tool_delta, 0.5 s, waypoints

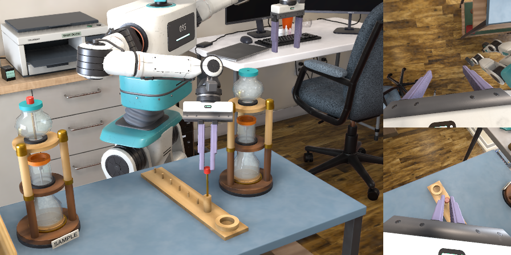R 27 632 1252, -4 87 -50, -100 0 8, 16. L 352 521 2034, 0 100 1, -85 0 -53, 100. Base. Camera 779, -1 39 92, 100 2 0

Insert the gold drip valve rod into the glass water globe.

R548475331515500474492 L500500500 B500500500
